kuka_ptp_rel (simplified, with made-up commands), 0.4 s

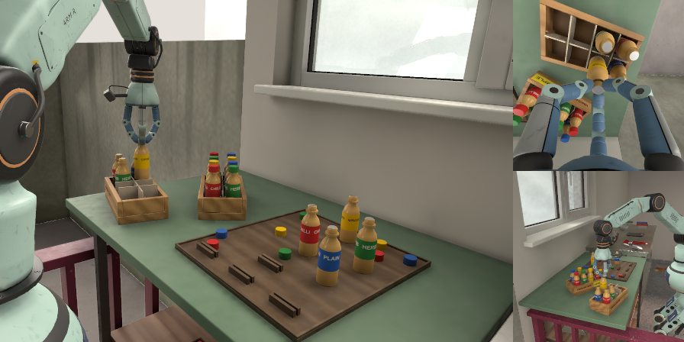R joints -44 42 66 -5 66 -13, 436 440 183, -1 2 -100, 51 86 2, 13, tips 0 -16 146, 13 8 146, -11 6 146. Torso joints 272. Base. Camera -105 -475 382, 71 65 -26, 68 -73 6

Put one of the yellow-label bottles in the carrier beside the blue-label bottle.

PTP_REL {A1 0.34, A2 2.78, A3 1.81, A4 -0.15, A5 -4.62, A6 0.09}
GRIP(0.0)
